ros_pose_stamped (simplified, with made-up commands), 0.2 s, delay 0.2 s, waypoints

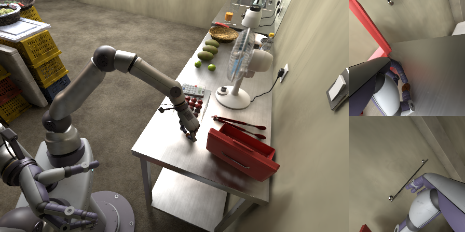R 276 -221 299, 97 7 -23, 8 -100 1, 106, tips 16 -12 136, 28 115 137, 5 116 138, -18 116 134. L 603 122 0, 11 3 -99, -51 86 -3, 0, tips 17 -34 113, 25 -67 114, 6 -32 83, -11 -28 73. Camera 406 -412 729, 15 67 -73, 99 -15 6
right_pose: {position: {x: 0.2761, y: -0.2210, z: 0.2994}, orientation: {x: -0.783, y: -0.032, z: -0.620, w: 0.021}}
right_gripper: {position: 0.1056}
right_thumb: {thumb_x: 0.0164, thumb_y: -0.0122, thumb_z: 0.1357}
right_index: {index_x: 0.0284, index_y: 0.1147, index_z: 0.1373}
right_middle: {middle_x: 0.0055, middle_y: 0.1158, middle_z: 0.1379}
right_ring: {ring_x: -0.0176, ring_y: 0.1158, ring_z: 0.1339}
left_pose: {position: {x: 0.6033, y: 0.1219, z: 0.0000}, orientation: {x: -0.268, y: 0.962, z: -0.001, w: 0.056}}
left_gripper: {position: 0.0000}
left_thumb: {thumb_x: 0.0174, thumb_y: -0.0339, thumb_z: 0.1127}
left_index: {index_x: 0.0246, index_y: -0.0674, index_z: 0.1141}
left_middle: {middle_x: 0.0055, middle_y: -0.0320, middle_z: 0.0832}
left_ring: {ring_x: -0.0110, ring_y: -0.0279, ring_z: 0.0733}

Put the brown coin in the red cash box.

right_pose: {position: {x: 0.2761, y: -0.2210, z: 0.2993}, orientation: {x: -0.784, y: -0.032, z: -0.620, w: 0.021}}
left_pose: {position: {x: 0.6285, y: 0.1184, z: 0.0226}, orientation: {x: -0.209, y: 0.965, z: -0.012, w: 0.159}}
left_thumb: {thumb_x: 0.0171, thumb_y: -0.0351, thumb_z: 0.1111}
left_index: {index_x: 0.0245, index_y: -0.0639, index_z: 0.1129}
left_middle: {middle_x: 0.0055, middle_y: -0.0322, middle_z: 0.0820}
left_ring: {ring_x: -0.0109, ring_y: -0.0279, ring_z: 0.0731}
